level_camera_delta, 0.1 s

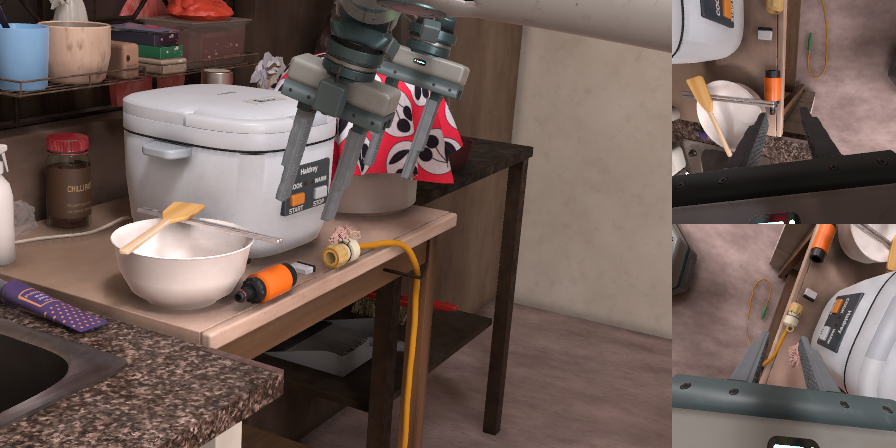R 93 309 1415, -26 96 -10, -93 -22 31, 47. L -20 309 1185, -25 96 11, 90 27 -33, 51. Camera 457, 1 27 96, 100 -5 0

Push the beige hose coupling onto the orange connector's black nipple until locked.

R482538498495524504500 L489536540500515504500
